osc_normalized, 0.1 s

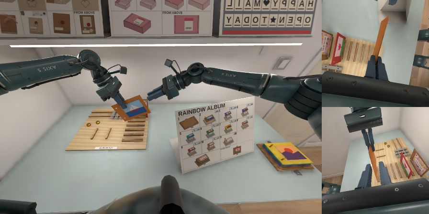R 507 79 299, -8 87 -48, 100 9 0, 20. L 485 197 258, 1 -39 -92, -100 -8 3, 4. Base. Head 4 39. Camera 115 6 558, 78 5 -63, 7 -100 0

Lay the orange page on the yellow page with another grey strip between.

[-0.013, 0.015, -0.010, 0.000, 0.007, 0.007, 0.64, 0.000, 0.000, 0.000, 0.000, 0.000, 0.000, 1.00, 0.000, 0.000, 0.000, 0.000, 0.000]
